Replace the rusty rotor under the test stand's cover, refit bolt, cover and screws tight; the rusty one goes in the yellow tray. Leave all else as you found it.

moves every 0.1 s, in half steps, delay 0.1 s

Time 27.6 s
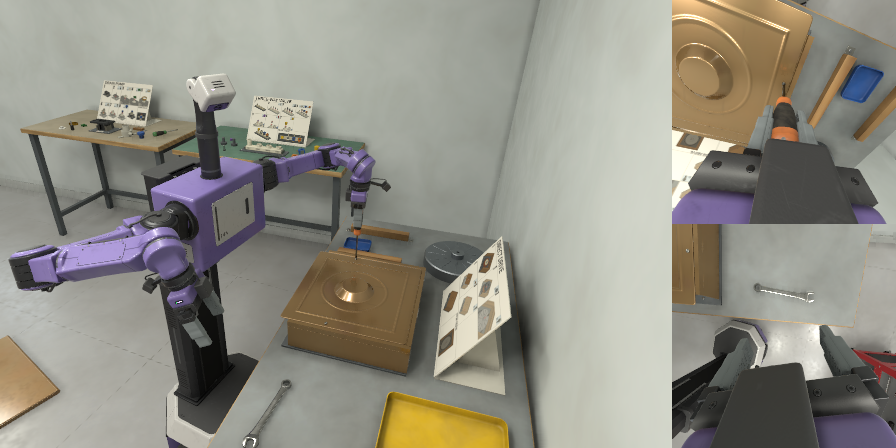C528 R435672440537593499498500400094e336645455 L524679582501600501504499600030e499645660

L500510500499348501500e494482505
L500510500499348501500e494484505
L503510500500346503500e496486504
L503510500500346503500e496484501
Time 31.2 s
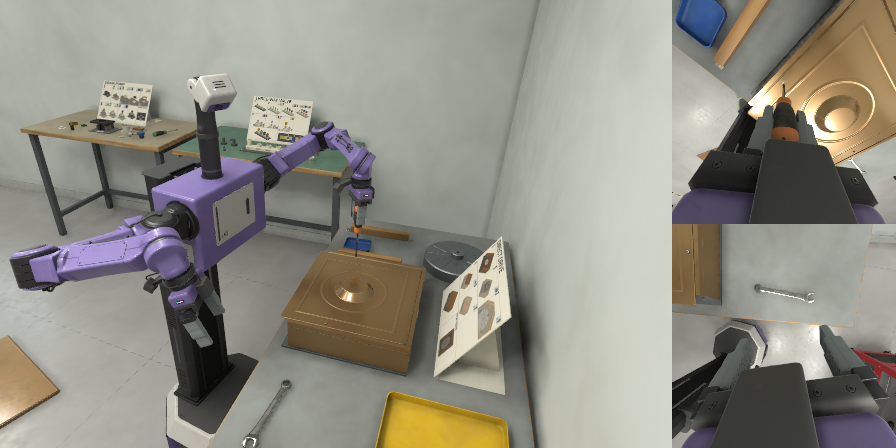C528 R435672440537593499498500400094e336645455 L524677582500600499511499401030e493626661

L499500501501652499500
L500500500500652500500e511528500
L500500500500652500500
L500500500500652500500
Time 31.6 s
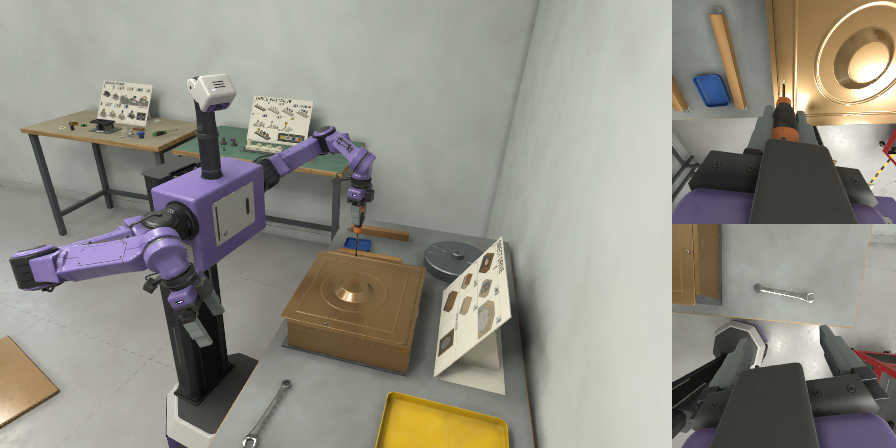C528 R435672440537593499498500400094e336645455 L524677582499600499443499418030e494629661

L500500500501652499500e511528498
L500498500501652499500
L500500500501652499500
L501500501500652500500
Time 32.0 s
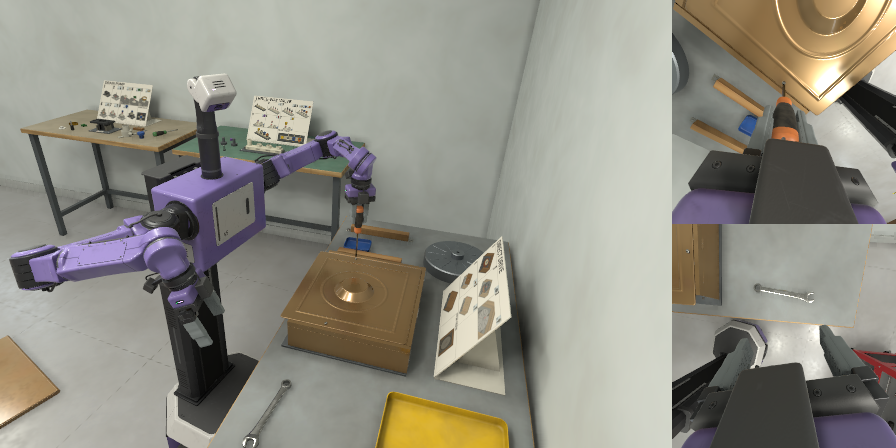C528 R435672440537593499498500400094e336645455 L524677582499600500401499487030e496633660

L500500503500652500500e507524499
L499498501500650500500
L499498501500652500500
L500500500500652500500e509526495
